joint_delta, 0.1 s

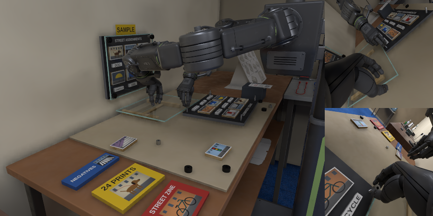R joints 91 11 -117 95 102 -27 -20, 415 109 64, 0 0 -100, -7 100 0, 9, tips 12 28 104, 19 48 105, 5 50 105, -9 36 47, -18 35 43. L joints 67 71 -77 97 117 -66 -71, 460 300 121, 0 0 -100, -8 100 0, 23, tips 13 -21 104, 20 -57 105, 5 -57 105, -9 -34 56, -18 -33 50. Torso joints 725. Base. Camera -37 1021 394, 51 -79 -32, -84 -54 -2

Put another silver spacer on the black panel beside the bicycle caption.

R480495492486488510495491t500508497i500498499m500494498r500499500l501499501 L459576501513535505420502t500501500i500499500m500499500l500500499 B500500500
